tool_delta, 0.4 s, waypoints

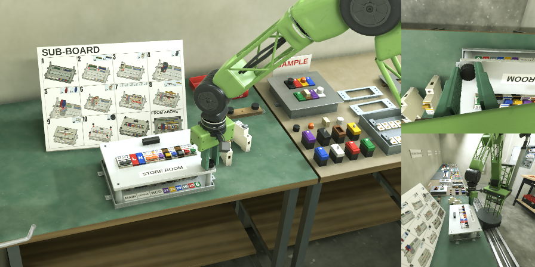R 81 1087 1260, 0 100 0, -81 0 -58, 23. Base. Camera 1165, 3 61 79, 100 -5 0

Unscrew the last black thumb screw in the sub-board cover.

R500500500500500460515 B500500500
